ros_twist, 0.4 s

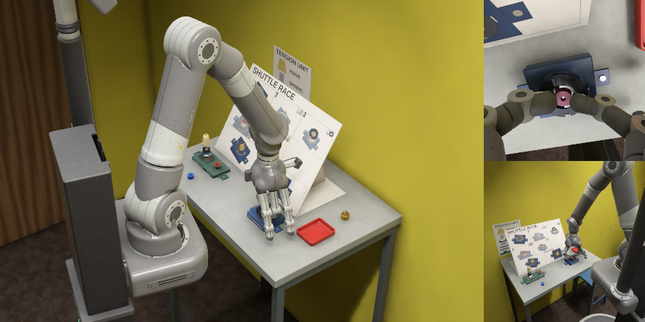R 407 149 889, 0 0 -100, -2 -100 0, 13, tips 0 -20 158, 30 101 174, 0 16 160, -30 100 174. Camera -224 -1346 2263, 28 75 -60, 94 -35 0

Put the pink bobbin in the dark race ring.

twist: {linear: {x: 0.000, y: 0.000, z: 0.000}, angular: {x: 0.00, y: 0.00, z: 0.00}}
gripper: {position: 0.019}
thumb: {thumb_x: 0.000, thumb_y: -0.010, thumb_z: 0.001}
index: {index_x: 0.000, index_y: 0.000, index_z: 0.000}
middle: {middle_x: 0.000, middle_y: 0.013, middle_z: 0.003}
ring: {ring_x: 0.000, ring_y: 0.000, ring_z: 0.000}
